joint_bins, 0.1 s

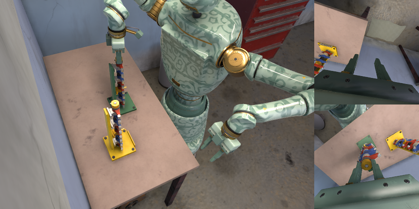R joints 150 30 -116 111 155 -93 130, 435 -120 332, 1 0 -100, 56 83 1, 28. L joints 62 107 -53 136 103 -65 42, 405 400 206, 42 -9 -90, 21 98 0, 48. Torso joints 226. Base. Camera 869 511 1018, -46 -40 -80, -74 67 8

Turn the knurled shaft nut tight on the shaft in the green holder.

128 128 128 128 128 128 128 138 128 128 128 128 128 128 128 111 128 128 128 128
